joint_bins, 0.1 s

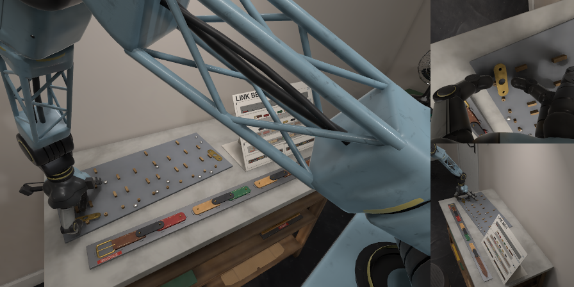R joints -31 55 -12 93 16 32 42, 725 276 24, 3 -1 -100, 86 -51 3, 33, tips 0 -29 158, 30 125 157, 0 27 160, -30 124 157. Torso joints 551. Camera 161 298 633, 57 -57 -59, -67 -74 6

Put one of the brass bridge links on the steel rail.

128 128 128 128 128 128 128 55 128 128 128 128 128 128 128 128 128 128 128 128 128
